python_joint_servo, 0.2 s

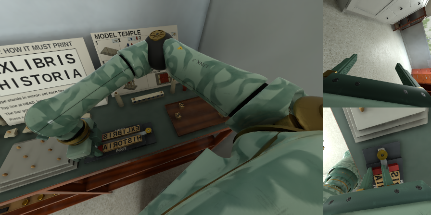R joints 109 2 -103 97 121 -93 53, 430 55 830, -1 -1 -100, 93 -36 0, 25. L joints 2 8 33 23 -4 -80 48, -98 413 401, -86 11 -49, -28 70 65, 110. Torso joints 206. Base. Head -38 51. Camera 187 -46 1233, 49 -39 -78, -62 -79 0
right.servo_j([1.903, 0.040, -1.792, 1.699, 2.113, -1.618, 0.922])
right.gripper.move(0.025)
left.servo_j([0.035, 0.146, 0.582, 0.408, -0.063, -1.401, 0.844])
left.gripper.move(0.110)
torso.move(0.206)
base.move(0.000, 0.000, 0.000)
head.move(-0.663, 0.893)

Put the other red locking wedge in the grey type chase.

right.servo_j([1.912, 0.044, -1.786, 1.702, 2.126, -1.623, 0.921])
right.gripper.move(0.023)
left.servo_j([0.037, 0.147, 0.581, 0.403, -0.063, -1.398, 0.845])
base.move(0.000, 0.000, -0.001)
